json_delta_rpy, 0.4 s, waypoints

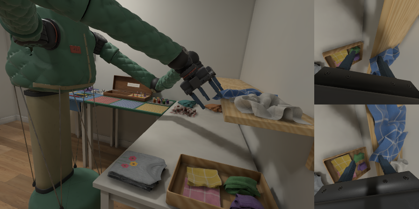R 937 -189 1084, 69 12 -71, 71 3 70, 67. L 949 -32 1086, 67 -27 -70, 70 -10 71, 64. Base. Camera 931 -849 1213, -29 92 -25, 94 32 8

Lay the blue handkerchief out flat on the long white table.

{"right": {"position": {"x": 22.9, "y": 3.5, "z": 8.9}, "rotation": {"roll": -1.2, "pitch": -0.6, "yaw": -5.8}, "grip": 0.47}, "left": {"position": {"x": 14.3, "y": -3.5, "z": 7.8}, "rotation": {"roll": 0.8, "pitch": 0.0, "yaw": 2.1}, "grip": 0.47}}
